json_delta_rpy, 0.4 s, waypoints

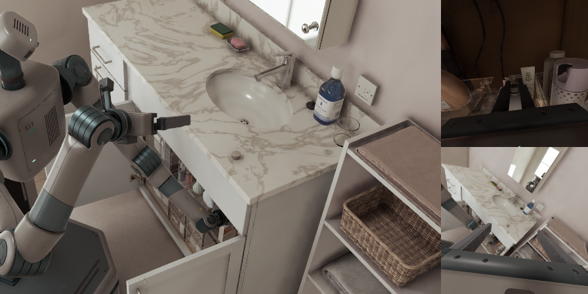R 577 -104 1163, 17 87 -47, 95 -3 31, 128. L 722 485 346, 49 85 -21, 86 -50 0, 22. Camera 1013 -1008 1950, -22 72 -65, 93 36 8

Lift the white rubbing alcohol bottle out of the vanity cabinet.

{"right": {"position": {"x": 0.4, "y": 0.2, "z": -0.1}, "rotation": {"roll": -0.1, "pitch": 0.1, "yaw": 0.0}}, "left": {"position": {"x": -2.9, "y": -9.1, "z": 9.2}, "rotation": {"roll": 2.2, "pitch": -1.7, "yaw": -0.8}, "grip": 0.11}}
